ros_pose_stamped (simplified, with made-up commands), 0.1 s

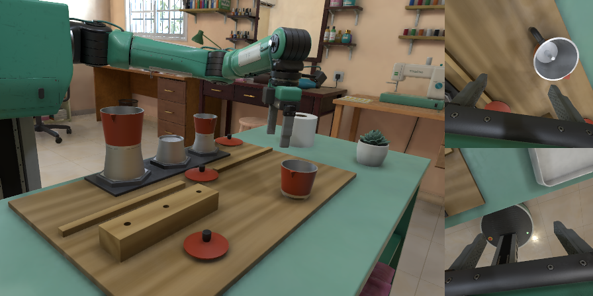R 380 -196 267, 1 0 -100, 0 -100 0, 110. L 651 456 140, -1 -1 -100, 82 -57 -1, 100. Base. Camera 1099 -144 337, -69 65 -31, 67 74 6
right_pose: {position: {x: 0.3804, y: -0.1963, z: 0.2667}, orientation: {x: 1.000, y: 0.000, z: 0.003, w: 0.002}}
right_gripper: {position: 0.1100}
left_pose: {position: {x: 0.6507, y: 0.4559, z: 0.1398}, orientation: {x: 0.885, y: 0.465, z: -0.009, w: 0.001}}
left_gripper: {position: 0.0999}
base: {forward: 0.0000, left: 0.0000, turn_left: 0.000}

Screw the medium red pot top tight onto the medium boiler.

right_pose: {position: {x: 0.3807, y: -0.1967, z: 0.2665}, orientation: {x: 1.000, y: 0.000, z: 0.003, w: 0.001}}
left_pose: {position: {x: 0.6993, y: 0.4573, z: 0.1325}, orientation: {x: 0.852, y: 0.524, z: -0.003, w: 0.001}}
